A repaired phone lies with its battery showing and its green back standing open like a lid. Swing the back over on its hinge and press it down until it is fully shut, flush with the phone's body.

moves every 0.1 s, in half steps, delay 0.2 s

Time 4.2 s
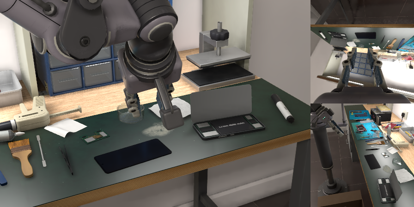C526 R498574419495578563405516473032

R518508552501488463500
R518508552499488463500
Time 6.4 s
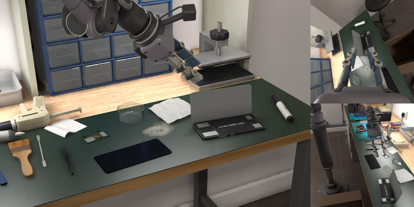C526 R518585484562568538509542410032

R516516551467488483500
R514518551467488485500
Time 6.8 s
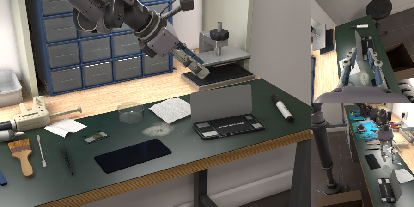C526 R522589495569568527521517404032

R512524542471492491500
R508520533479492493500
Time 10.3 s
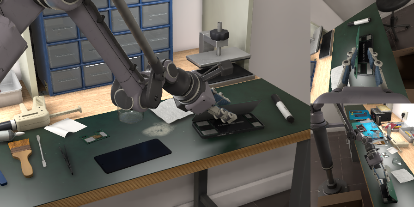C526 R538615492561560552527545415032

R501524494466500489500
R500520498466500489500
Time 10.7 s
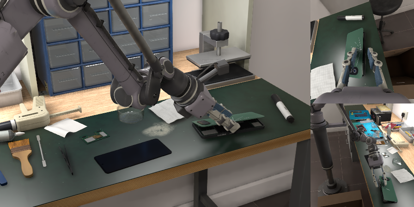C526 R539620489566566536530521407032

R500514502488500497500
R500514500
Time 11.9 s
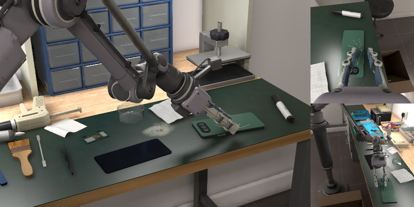C526 R538620489570567525530504405032

R456442485500500500535
R464462487
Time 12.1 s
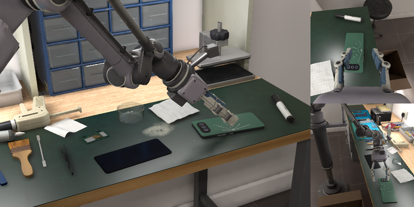C526 R536614488569568524530503405059

R473476491
R489488495
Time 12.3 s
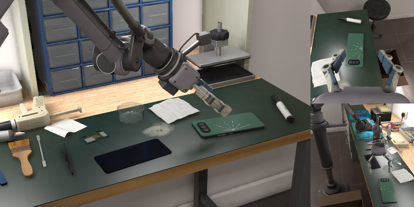C526 R531605486569568525530503405098

hold
R500500500
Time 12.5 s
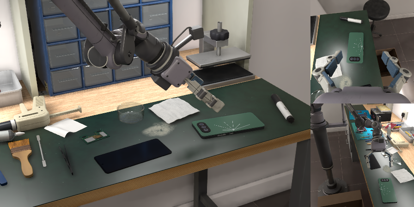C526 R527602485569568525530504405106

hold
hold
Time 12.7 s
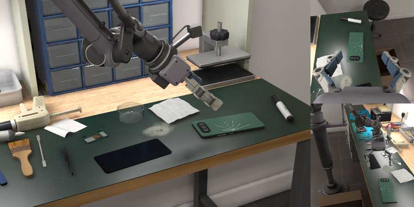C526 R527602485569568525530503405106

hold
hold
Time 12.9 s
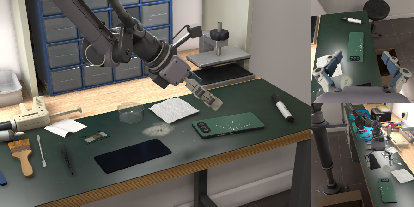C526 R527602485569568525530503405106

hold
hold
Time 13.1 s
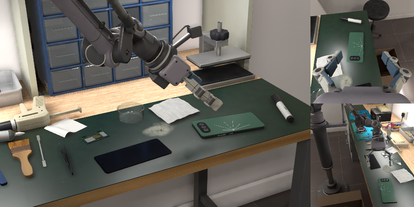C526 R527602485569568525530503405106

hold
hold
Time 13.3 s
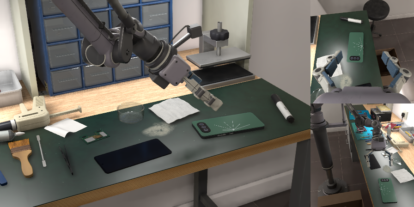C526 R527602485569568525530503405106

done
